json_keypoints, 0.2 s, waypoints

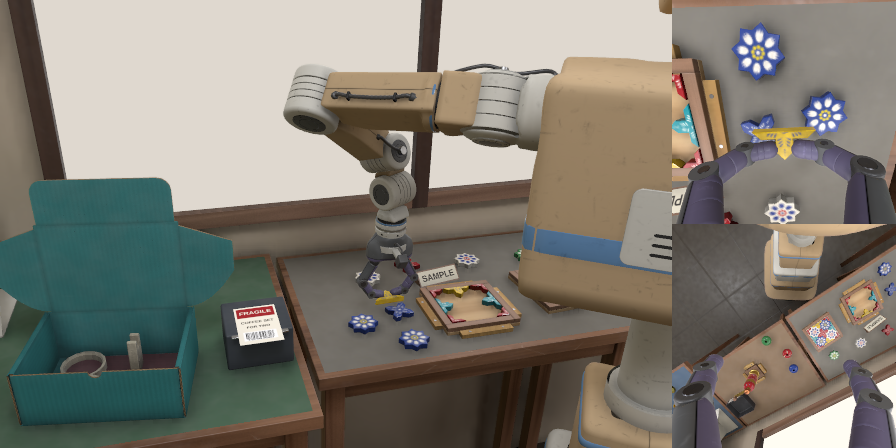R 343 -53 512, 0 0 -100, 0 100 0, 126, tips 0 -74 146, 0 74 147. L 173 475 49, 0 1 -100, -59 80 0, 12, tips 0 15 130, 0 -14 130. Base. Camera -889 173 732, 84 33 -43, 37 -93 1
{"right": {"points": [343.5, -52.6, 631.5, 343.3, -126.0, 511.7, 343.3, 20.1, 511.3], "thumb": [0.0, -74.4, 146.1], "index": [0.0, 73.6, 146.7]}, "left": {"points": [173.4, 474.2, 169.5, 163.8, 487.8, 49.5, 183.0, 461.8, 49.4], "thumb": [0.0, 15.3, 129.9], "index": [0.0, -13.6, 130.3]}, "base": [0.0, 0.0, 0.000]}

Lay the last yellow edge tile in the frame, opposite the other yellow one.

{"right": {"points": [343.3, -52.5, 631.4, 343.2, -125.7, 511.5, 343.2, 20.4, 511.3]}, "left": {"points": [194.1, 412.6, 168.9, 187.8, 420.6, 48.9, 199.8, 404.6, 48.8], "thumb": [0.0, 11.0, 127.8], "index": [0.0, -6.6, 127.3]}, "base": [-0.3, 0.0, 0.000]}
